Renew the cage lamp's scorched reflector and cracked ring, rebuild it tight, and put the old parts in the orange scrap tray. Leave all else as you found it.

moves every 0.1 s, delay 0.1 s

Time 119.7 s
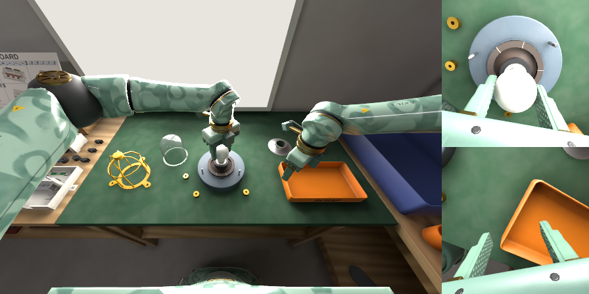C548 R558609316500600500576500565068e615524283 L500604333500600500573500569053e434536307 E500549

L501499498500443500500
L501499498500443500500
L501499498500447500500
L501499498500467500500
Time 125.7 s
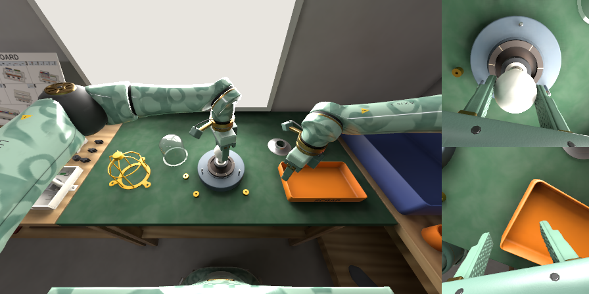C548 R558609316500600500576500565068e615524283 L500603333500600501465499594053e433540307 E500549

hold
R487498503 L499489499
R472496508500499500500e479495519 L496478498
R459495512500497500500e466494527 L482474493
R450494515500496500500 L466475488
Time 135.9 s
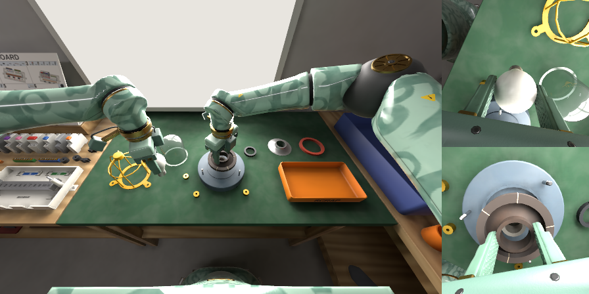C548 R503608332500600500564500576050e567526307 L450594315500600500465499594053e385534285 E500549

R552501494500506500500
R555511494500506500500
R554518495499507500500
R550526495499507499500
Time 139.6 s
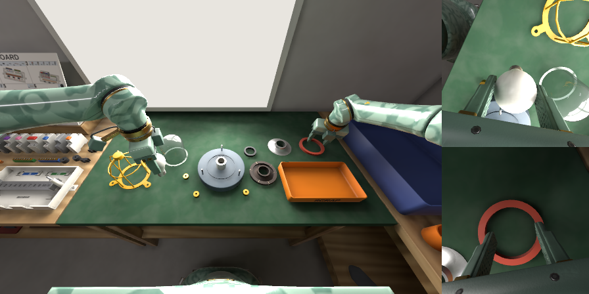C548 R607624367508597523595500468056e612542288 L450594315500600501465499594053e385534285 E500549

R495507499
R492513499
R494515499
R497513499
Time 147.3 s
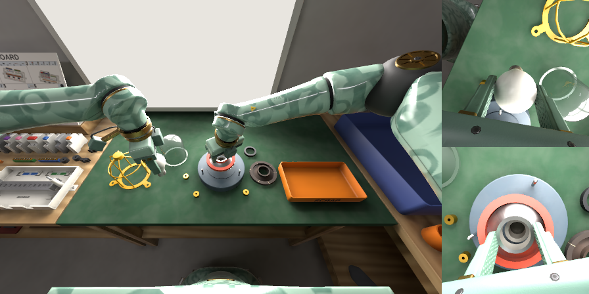C548 R499610332488597521586500551050e570528306 L450594315500600501465499594053e385534285 E500549

R501504499
R501504499
R500504499
R500503500
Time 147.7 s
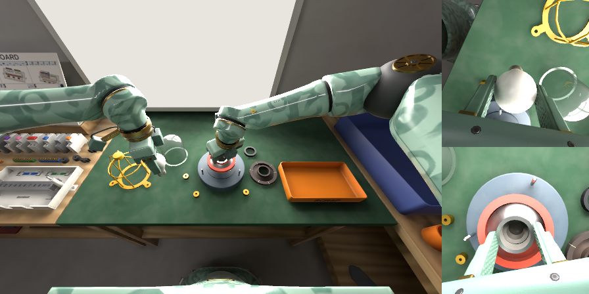C548 R499612332488597521586500551050e570529307 L450594315500600501465499594053e385534285 E500549

R500502500
hold
hold
hold
R500505499
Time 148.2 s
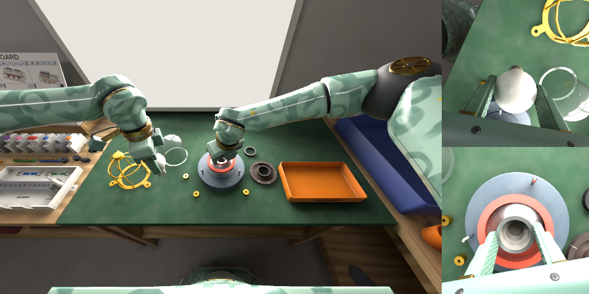C548 R499613333488597521586500551050e570530307 L450594315500600501465499594053e385534285 E500549

R500512499
R500514499
R500512500
R501510499
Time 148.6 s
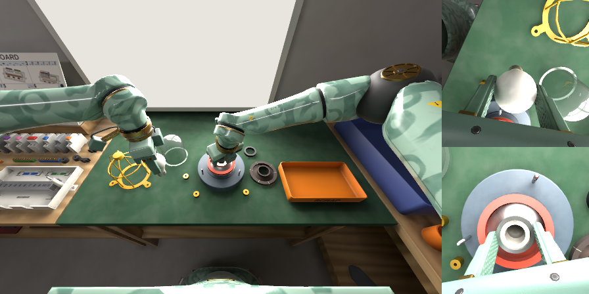C548 R499617332488597521586500551050e569533307 L450594315500600501465499594053e385534285 E500549

R501508499
hold
R500501500500500500510
hold
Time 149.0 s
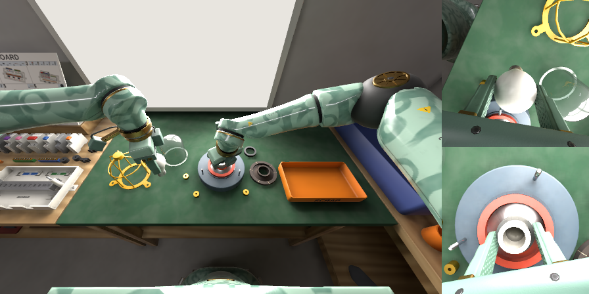C548 R499621332488597521586500551050e569535307 L450594315500600501465499594053e385534285 E500549

hold
hold
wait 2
R500488499
R501476500
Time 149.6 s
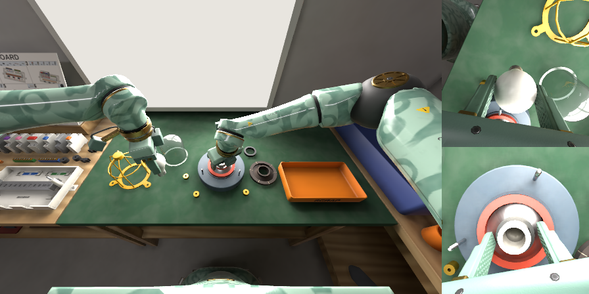C548 R499621332488597521586500551060e569535307 L450594315500600501465499594053e385534285 E500549

R508472505499498500500
R517476512497496499508
R530485522495493497500
R540495529493489495500
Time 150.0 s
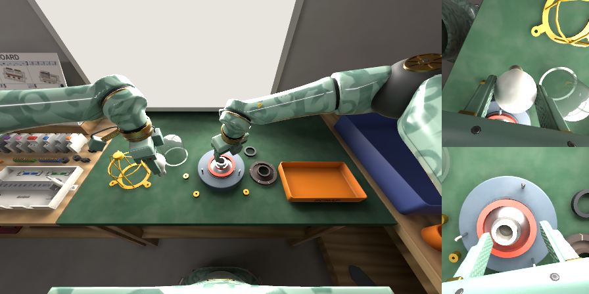C548 R504610337488598517583500555068e574529306 L450594315500600501465499594053e385534285 E500549

R544505532492487494500
R545512531492486493500
R540521527494486493500
R534527523495488494500
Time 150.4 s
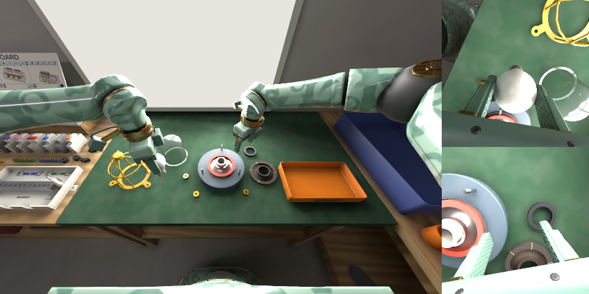C548 R523613350494600504571501570068e578530305 L450594315500600501465499594053e385534285 E500549

R522527515497492495500
R510523507499496497500
R503513502
hold
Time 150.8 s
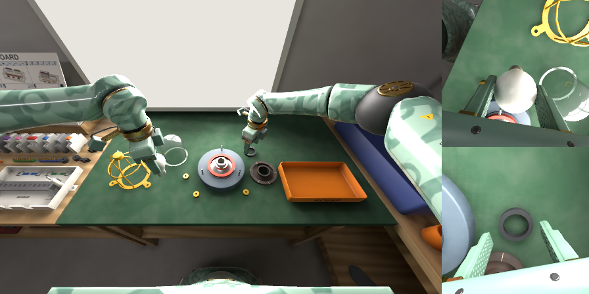C548 R531624356499600499564501577068e575539306 L450594315500600501465499594053e385534285 E500549

hold
hold
R500507500
R500514500
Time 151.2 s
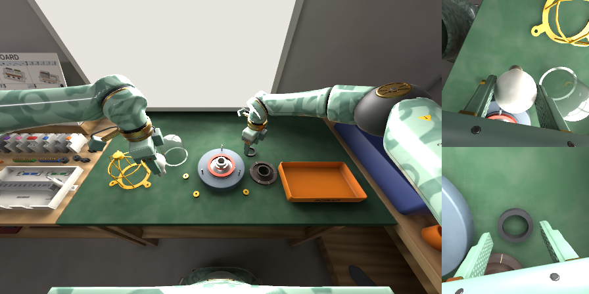C548 R531626356499600500564501577068e574540307 L450594315500600501465499594053e385534285 E500549

R499515499500499499500
R499512499
R500507499
hold
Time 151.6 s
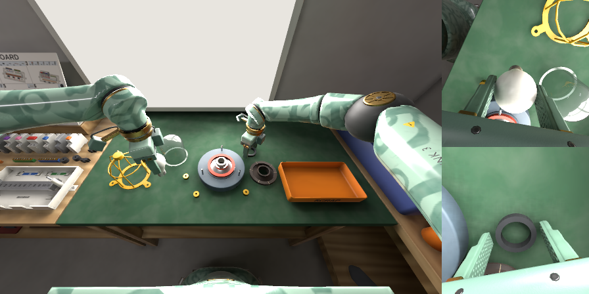C548 R531631356500600500563500577068e573543307 L450594315500600501465499594053e385534285 E500549

hold
R500500500500500500460
R500500500500500500460
R500499499500500500460
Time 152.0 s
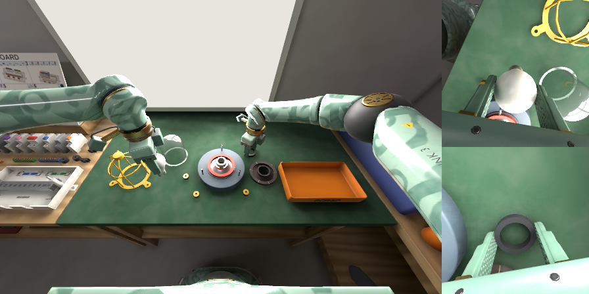C548 R531631356500600500563500577054e572544307 L450594315500600501465499594053e385534285 E500549

R500499499500500500490
R500499500501500500490
R500500500501500500490
hold
hold
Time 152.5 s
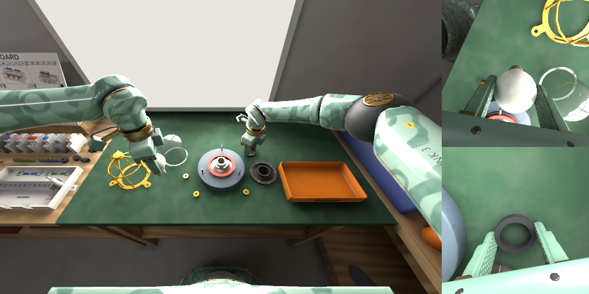C548 R531631356500600500563500577054e573544307 L450594315500600501465499594053e385534285 E500549

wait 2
R498489498
R494477495
R483469488
R472466480499501501500
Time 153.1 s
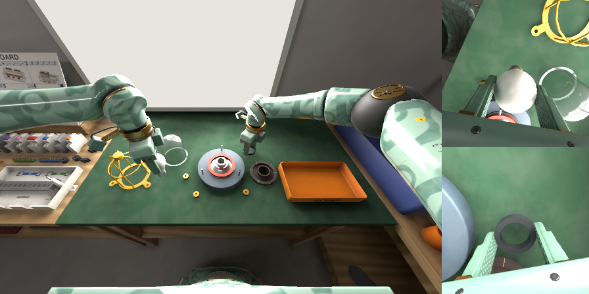C548 R528623354500600501563499577054e574538307 L450594315500600500465499594053e384534285 E500549

R465468474
R462472472
R460476470
R459481470
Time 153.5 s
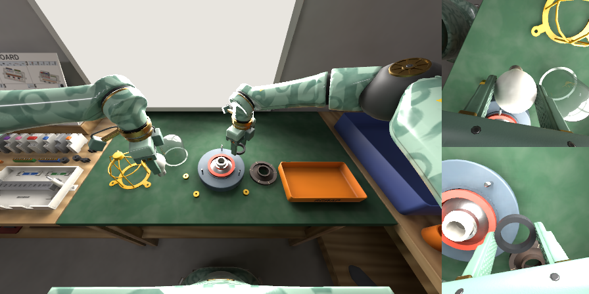C548 R512611342500600500564500577054e569529307 L450594315500600500465499594053e385534285 E500549

R463491473
R471501478
R483510487
R494514496
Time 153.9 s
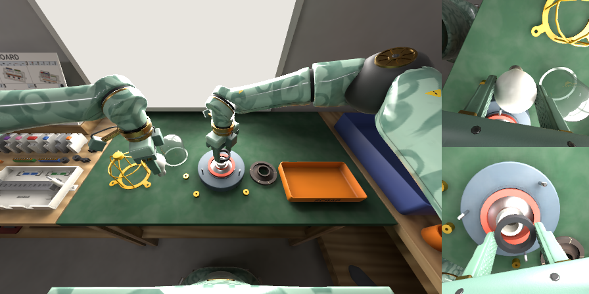C548 R500609333500600500564500577054e562527307 L450594315500600501465499594053e385534285 E500549

R499510499
hold
hold
hold
